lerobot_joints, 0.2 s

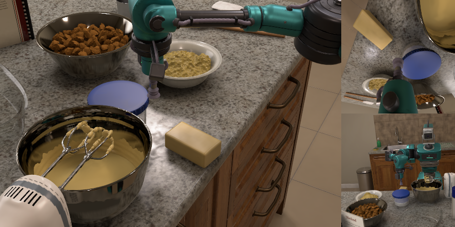R joints 126 32 -94 73 98 -95 79, 585 -212 110, 1 -1 -100, 62 79 0, 40. Torso joints 416. Camera 177 399 603, 42 -69 -59, -86 -51 -1
{"j1.pos": 125.5, "j2.pos": 32.1, "j3.pos": -93.9, "j4.pos": 73.3, "j5.pos": 98.5, "j6.pos": -95.1, "j7.pos": 79.5, "grip.pos": 100, "t1.pos": 415.6}

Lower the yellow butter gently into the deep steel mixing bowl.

{"j1.pos": 126.6, "j2.pos": 42.2, "j3.pos": -92.8, "j4.pos": 92.0, "j5.pos": 99.8, "j6.pos": -95.7, "j7.pos": 85.8, "grip.pos": 100, "t1.pos": 415.5}
